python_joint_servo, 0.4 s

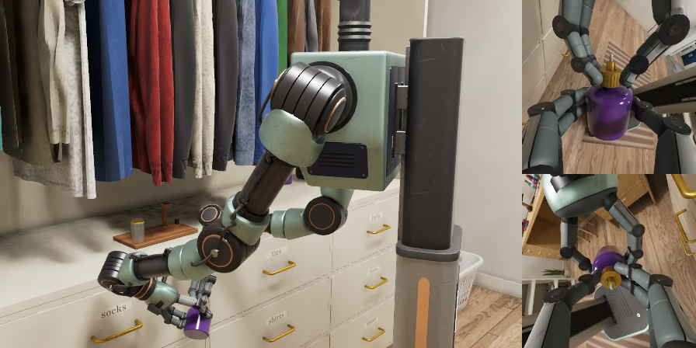R joints 10 -8 77 40 -99 45, 423 -14 735, -22 73 -65, 67 -37 -64, 18, tips 0 -17 145, 12 15 146, -12 20 147. L joints 26 -8 47 32 -105 4, 416 20 707, -52 -57 -64, -84 20 51, 53, tips 0 36 145, 12 -35 146, -12 -34 146. Torso joints 695. Base. Camera -173 1046 1298, 37 -91 -20, -92 -38 0
right.servo_j([0.168, -0.139, 1.345, 0.697, -1.722, 0.781])
right.gripper.move(0.018)
right.move_thumb(0.000, -0.017, 0.145)
right.move_index(0.012, 0.015, 0.146)
right.move_middle(-0.012, 0.020, 0.147)
left.servo_j([0.460, -0.143, 0.824, 0.566, -1.834, 0.064])
left.gripper.move(0.053)
left.move_thumb(0.000, 0.036, 0.145)
left.move_index(0.012, -0.035, 0.146)
left.move_middle(-0.012, -0.034, 0.146)
torso.move(0.695)
base.move(0.000, 0.000, 0.000)

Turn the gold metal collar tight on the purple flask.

right.servo_j([0.176, -0.138, 1.333, 0.693, -1.721, 1.704])
right.gripper.move(0.003)
right.move_thumb(0.000, -0.003, 0.140)
right.move_index(0.012, 0.008, 0.143)
right.move_middle(-0.012, 0.009, 0.144)
left.servo_j([0.458, -0.140, 0.831, 0.571, -1.839, 0.060])
left.gripper.move(0.038)
left.move_thumb(0.000, -0.002, 0.132)
left.move_index(0.012, -0.001, 0.135)
left.move_middle(-0.012, 0.000, 0.135)
